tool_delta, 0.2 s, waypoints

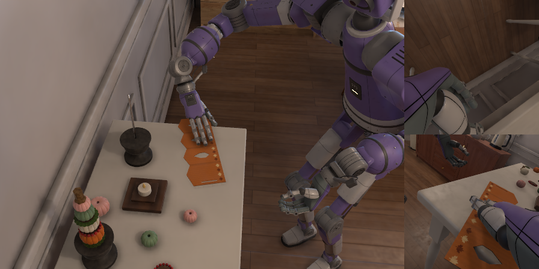R -8 1002 1081, 18 98 4, 23 0 -97, 29, tips 55 104 74, 27 143 97, 4 154 101, -18 145 97. L 235 992 736, -99 1 -15, -4 -98 19, 26, tips 15 -26 125, 21 -67 125, 4 -68 126, -12 -68 122. Base. Camera 994, -1 69 72, 100 1 0

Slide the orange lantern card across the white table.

R530574509501501501499t500500500i500500500m500498502r500499502 L501500500500500500499t500500500i500500500m500500500r500500500 B500500500
